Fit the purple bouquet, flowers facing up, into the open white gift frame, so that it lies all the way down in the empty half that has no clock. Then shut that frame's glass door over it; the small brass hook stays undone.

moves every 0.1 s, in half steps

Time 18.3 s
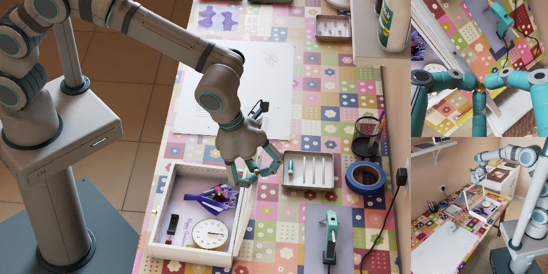C545 R523809521533594494530483406011t500486659i515509660m488507659e410715578

Ri495497497
hold
hold
R483498503499500497500
R461496507498500495500
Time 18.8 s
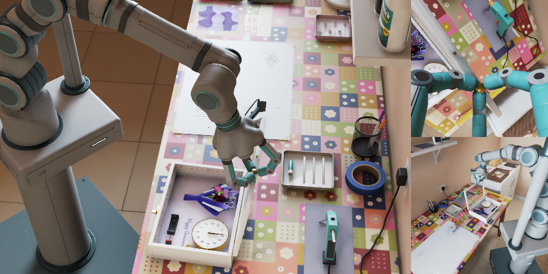C545 R520808521535593493530482406010t500486659i515509660m488506659e409714578

R437496511499498493500
R422498513500498491500
R414504516498500490500
R409512518498502490500
R409522518498500490500
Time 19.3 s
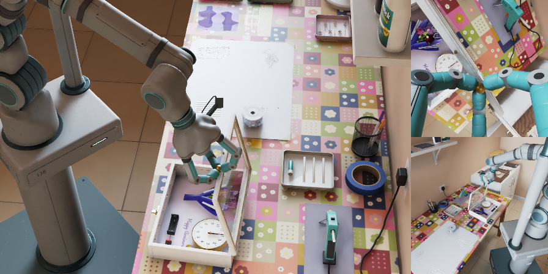C545 R498809525544589492528477407010t500486660i515509659m488506660e387706586

R412528517498500490500
R414536516500500491500i497498499
R420544514500500491500
R424552514497500492500
R429558514497500492500
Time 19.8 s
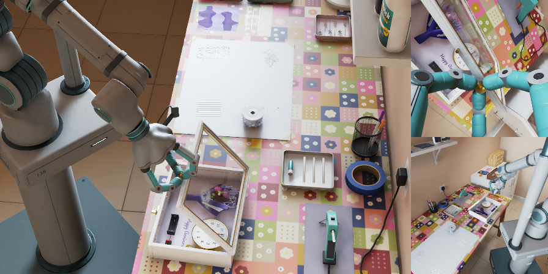C545 R476822529553584490526473407010t500486660i515509659m488506660e370705593

R434564512498500490500
R439568510498500490500t500502498i500499500m502498498
R446574509498500490500
R454578508498500490500
R461576507500500491500i501499502
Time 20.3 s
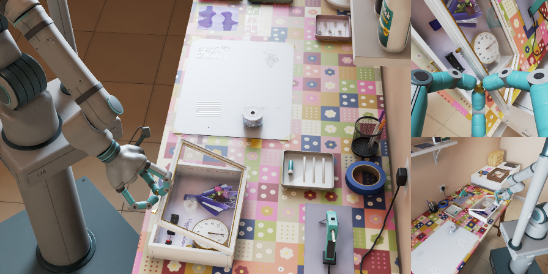C545 R462839532561579488522469408011t500484661i515508658m487506660e366711596

R471572506499498493500
R480562504499498493500
R485554504500500496500t500505496m504498496
R489544504499500497500
R494536504499500497500
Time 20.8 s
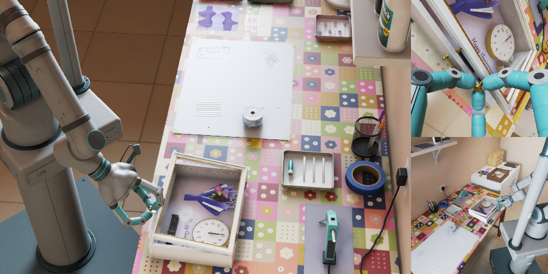C545 R456856533566574488520466408013t500483662i515508658m486506661e368722594

R495530502499500497500t500506495i500499502m506497495
R497526501m507497494
R497520501500500500500
R498512499
R500510500500498500500m507496493
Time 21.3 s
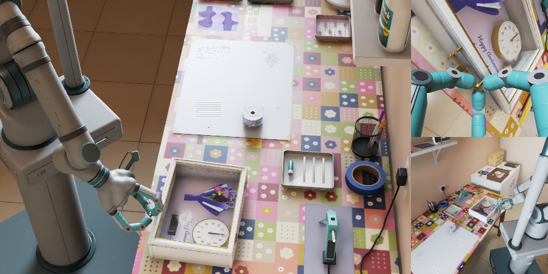C545 R455862533568572487520465408013t500483662i515508658m486507661e369727593

R500508500t500507494m507496494
R500506500500500500500
R500506500
R500506500
R500506500
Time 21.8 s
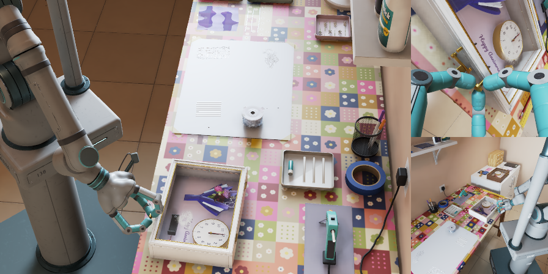C545 R455864533569571487520465408014t500483662i515508658m486506661e370728592

Rm508495493
hold
hold
R500500500500500500500
hold
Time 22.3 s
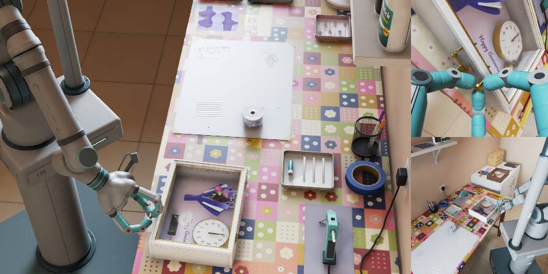C545 R455864533569571487519464409013t500483662i515508658m486506661e369729593

hold
hold
Rt500504496i500499501m505497496
Rt500501499i500500501m501499499
Rt500498500i501501500m498501500
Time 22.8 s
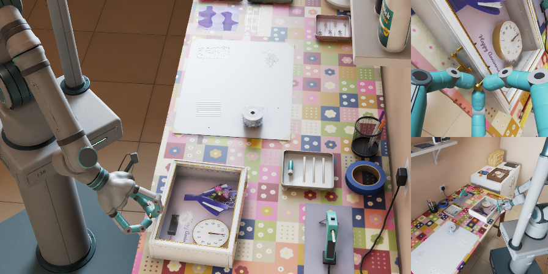C545 R455864533569571487519464409014t500482662i515508658m485506661e369729593

Rt500496500i504502500m497502500
Rt500494499i506504501m494504499
Rt500496499i507504502
Ri506504503m497503500
Rm500502500
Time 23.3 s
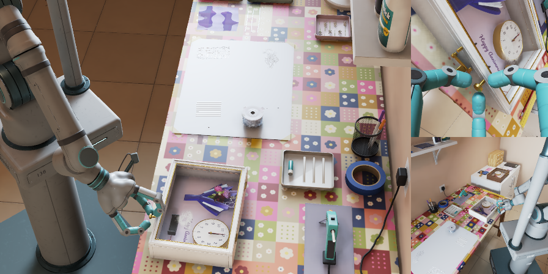C545 R455864533569571487520465409029t500477661i522513660m480511661e370728592

R496494500501500503500i498499501
R480482504502500505500
R475462506502500510500t500494500i503502500m494503500
R487432503503500513500e470454534
R500408500503500513500m495503500e456458543
